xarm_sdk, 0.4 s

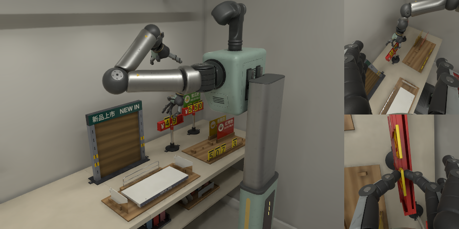R 616 -204 249, 18 29 -94, 98 -11 16, 3, tips 0 -11 144, 23 78 145, 0 10 147, -23 77 145. L 416 72 682, 37 -77 -52, -92 -40 -6, 126, tips 0 76 145, 23 -74 147, 0 -74 147, -23 -74 147. Base. Camera -582 1177 898, 62 -71 -33, -76 -65 -2
right.set_servo_cartesian([616.4, -204.2, 249.3, 170.6, -17.7, 86.2])
right.set_gripper_position(22)
right.move_thumb(0.0, -10.6, 144.2)
right.move_index(23.0, 77.8, 145.3)
right.move_middle(0.0, 10.3, 146.9)
right.move_ring(-23.0, 77.5, 145.3)
left.set_servo_cartesian([415.6, 72.0, 681.6, -173.8, -58.3, -71.8])
left.set_gripper_position(850)
left.move_thumb(0.0, 75.8, 144.9)
left.move_index(23.0, -74.1, 146.5)
left.move_middle(0.0, -74.1, 146.5)
left.move_ring(-23.0, -74.1, 146.5)
base.move(0.0, 0.0, 0.0)

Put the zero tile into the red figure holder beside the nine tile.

right.set_servo_cartesian([615.5, -204.3, 268.4, 170.6, -17.7, 86.2])
right.set_gripper_position(105)
right.move_thumb(0.0, -17.2, 144.7)
right.move_index(23.0, 96.8, 134.1)
right.move_middle(0.0, 16.2, 146.0)
right.move_ring(-23.0, 97.7, 132.6)
left.set_servo_cartesian([415.8, 71.8, 681.5, -173.6, -58.3, -71.8])
base.move(0.0, 0.1, 0.0)
